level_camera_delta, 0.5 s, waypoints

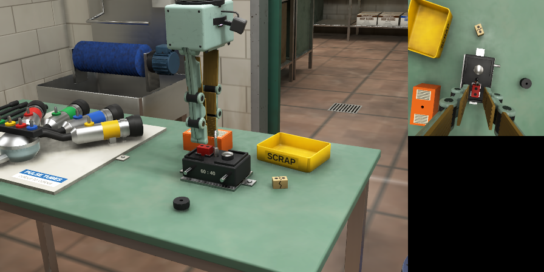R -12 321 910, 0 100 0, -48 -1 -88, 32. Camera 424, -1 35 94, 100 4 0

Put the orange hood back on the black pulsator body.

R501437521516463522540
